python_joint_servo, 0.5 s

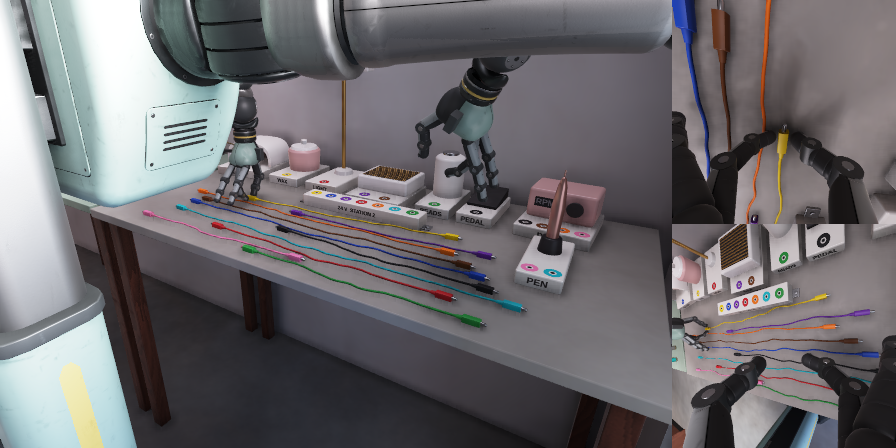R joints 100 81 -93 126 -62 11 -127, 483 -271 984, 31 45 -84, 1 -88 -47, 40, tips 0 -30 145, 23 103 129, 0 28 147, -23 103 129. L joints 100 39 -126 89 -61 9 -36, 560 286 797, -1 0 -100, 100 8 -1, 15, tips 0 16 144, 23 -102 129, 0 -17 146, -23 -102 129. Torso joints 690. Base. Camera -255 -529 1180, 77 50 -39, 54 -84 -1
right.servo_j([1.747, 1.420, -1.620, 2.193, -1.078, 0.191, -2.219])
right.gripper.move(0.040)
right.move_thumb(0.000, -0.030, 0.145)
right.move_index(0.023, 0.103, 0.129)
right.move_middle(0.000, 0.028, 0.147)
right.move_ring(-0.023, 0.103, 0.129)
left.servo_j([1.753, 0.683, -2.194, 1.561, -1.068, 0.156, -0.621])
left.gripper.move(0.015)
left.move_thumb(0.000, 0.016, 0.144)
left.move_index(0.023, -0.102, 0.129)
left.move_middle(0.000, -0.017, 0.146)
left.move_ring(-0.023, -0.102, 0.129)
torso.move(0.690)
base.move(0.000, 0.000, 0.000)

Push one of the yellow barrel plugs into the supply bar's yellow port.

right.move_middle(0.000, 0.028, 0.146)
left.servo_j([1.751, 0.682, -2.194, 1.559, -1.067, 0.156, -0.621])
left.gripper.move(0.000)
left.move_thumb(0.000, 0.011, 0.145)
left.move_middle(0.000, -0.010, 0.147)
left.move_ring(-0.023, -0.102, 0.130)
